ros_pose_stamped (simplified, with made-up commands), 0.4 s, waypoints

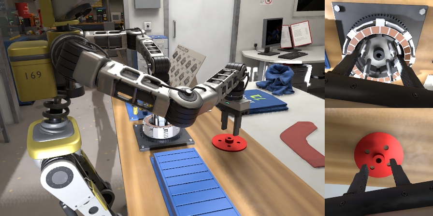R 529 -274 57, 0 0 -100, -13 99 0, 46. L 332 -113 70, 0 0 -100, 38 93 0, 81. Base. Camera -13 -915 468, 37 85 -37, 91 -41 -2
right_pose: {position: {x: 0.5292, y: -0.2738, z: 0.0567}, orientation: {x: -0.063, y: 0.998, z: 0.000, w: 0.000}}
right_gripper: {position: 0.0461}
left_pose: {position: {x: 0.3321, y: -0.1131, z: 0.0701}, orientation: {x: 0.191, y: 0.982, z: 0.000, w: 0.002}}
left_gripper: {position: 0.0808}
base: {forward: 0.0000, left: 0.0000, turn_left: 0.000}

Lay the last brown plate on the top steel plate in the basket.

left_pose: {position: {x: 0.3321, y: -0.1131, z: 0.0671}, orientation: {x: 0.191, y: 0.982, z: 0.000, w: 0.002}}
left_gripper: {position: 0.0825}
base: {forward: -0.0001, left: 0.0000, turn_left: 0.000}
